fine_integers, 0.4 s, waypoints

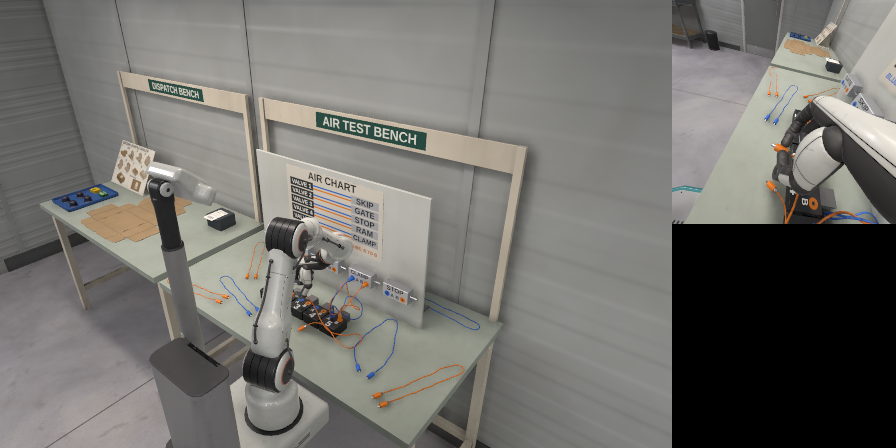R 452 300 1006, -37 7 -93, 18 98 0, 0, tips 24 50 155, 26 79 157, 9 64 89, -14 61 79, -32 60 72. Base. Camera -537 -763 2063, 67 57 -46, 64 -77 -2
45174,29952,100589,-2466,-27443,-479,0,2440,5040,15484,2587,7928,15675,919,6393,8856,-1414,6148,7887,-3158,5988,7160,0,0,0

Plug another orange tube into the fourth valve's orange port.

45787,29643,100561,-3059,-28526,-205,0,2613,6120,14985,2720,7116,15212,917,6377,8887,-1430,6161,7893,-3136,6015,7203,69,17,0
